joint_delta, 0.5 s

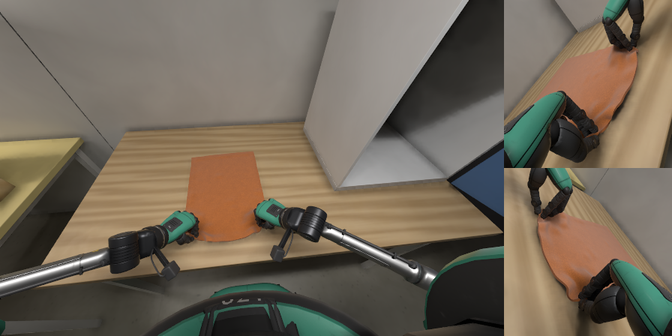R joints 3 48 -44 126 19 -45 18, 334 -68 816, 10 9 -99, 74 66 14, 0, tips 15 37 124, 22 48 125, 5 49 124, -13 47 122, -28 49 109. L joints 40 75 -87 130 4 -31 59, 321 156 816, 9 -7 -99, -81 58 -12, 1, tips 16 -30 124, 22 -45 124, 6 -46 125, -13 -47 122, -28 -50 110. Torso joints 320. Base. Head -6 46. Camera 101 -8 1374, 66 -7 -75, -10 -100 1

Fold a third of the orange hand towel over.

R536491509523530433505500t504528487i497484493m500494497r500501500l500501500 L542507508522585468459499t502473490i497513494m499507496r500500500l500500500 B500500500
